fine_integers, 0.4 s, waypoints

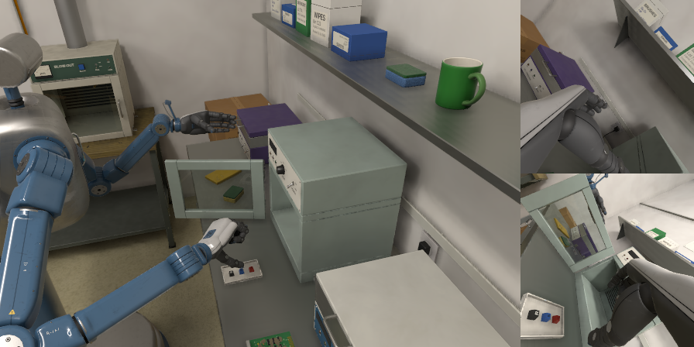R 556 -471 170, 70 1 -71, 52 67 53, 74, tips 21 2 177, 21 131 178, 9 62 105, -14 58 94, -30 56 84. L 777 86 353, 49 -87 -6, -86 -50 8, 136, tips 21 15 175, 30 -148 177, 6 -149 178, -18 -150 173, -40 -147 146. Camera 132 -1372 1051, 42 74 -52, 86 -51 -4
55576,-47062,16960,9654,21990,4133,7376,2136,165,17687,2128,13132,17846,859,6211,10530,-1371,5757,9353,-3035,5562,8434,77735,8577,35310,16500,-8742,14847,13630,2132,1543,17530,2994,-14844,17698,564,-14897,17792,-1782,-14995,17260,-3988,-14701,14587

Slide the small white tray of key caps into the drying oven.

54470,-43246,10399,5455,24167,453,7403,2128,147,17683,2130,13149,17845,860,6220,10530,-1374,5758,9364,-3039,5509,8414,77716,8583,35309,16483,-8745,14853,13630,2130,1542,17530,2995,-14843,17698,564,-14897,17792,-1783,-14995,17260,-3989,-14701,14587
